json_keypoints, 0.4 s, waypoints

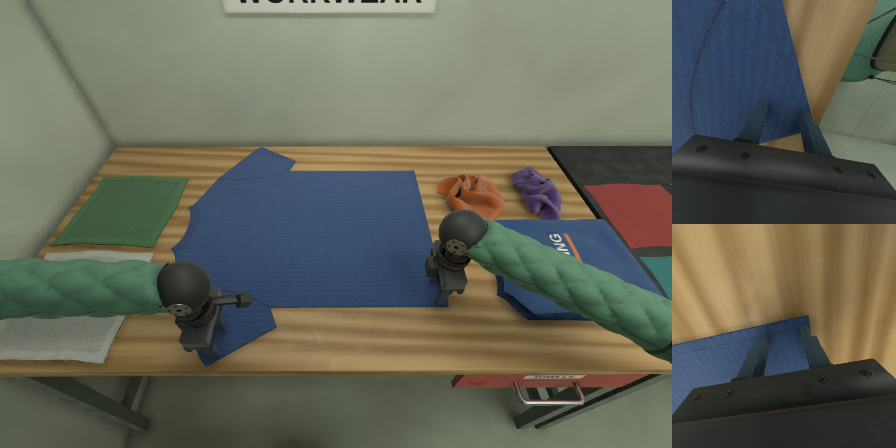R 539 -241 819, 0 0 -100, -100 0 0, 45. L 419 252 821, 0 0 -100, -100 -1 0, 45. Base. Head 0 48. Camera 139 0 1504, 66 0 -75, 0 -100 0
{"right": {"points": [539.1, -240.9, 938.6, 571.0, -241.0, 818.4, 506.0, -241.2, 818.7]}, "left": {"points": [419.5, 252.3, 940.6, 386.9, 251.6, 820.6, 452.0, 252.0, 820.6]}, "base": [0.0, 0.0, 0.000], "head": [-0.002, 0.839]}

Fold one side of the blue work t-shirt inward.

{"right": {"points": [539.1, -241.3, 933.2, 571.1, -241.3, 813.1, 506.1, -241.5, 813.3]}, "left": {"points": [419.1, 253.1, 934.6, 386.6, 252.0, 814.6, 451.6, 252.9, 814.6]}}
